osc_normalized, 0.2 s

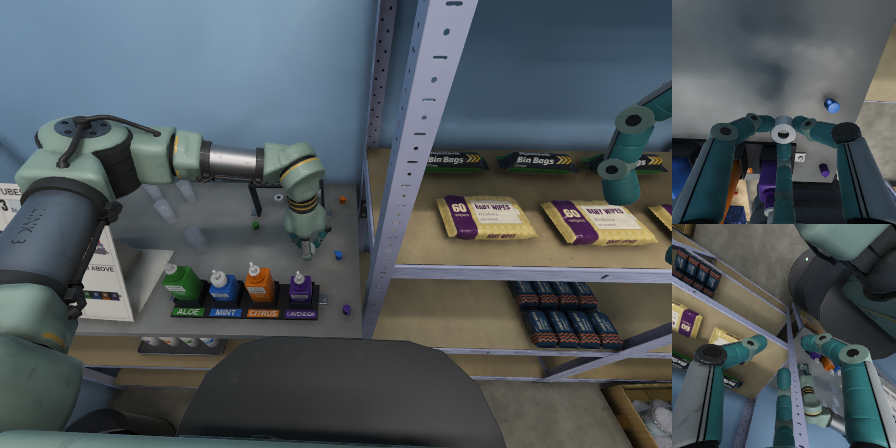R 229 -221 1314, 0 0 -100, -8 100 0, 45, tips 0 -31 147, 26 15 146, -26 15 146. L 479 82 915, 0 0 -100, 56 -83 0, 23, tips 0 19 145, 17 -10 145, -17 -10 146. Base. Camera 104 2 1442, 65 2 -76, 4 -100 0

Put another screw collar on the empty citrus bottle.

[0.000, 0.000, 0.000, 0.000, 0.000, 0.000, 0.37, 0.000, 0.000, 0.000, 0.000, 0.000, 0.000, 0.000, 0.000, 0.000, -0.072, 0.062, 0.237, 0.000, -0.006, 0.429, 0.88, 0.000, 0.000, 0.000, 0.000, 0.000, 0.000, -0.004, -0.006, -0.002, 0.000, 0.000, 0.000]
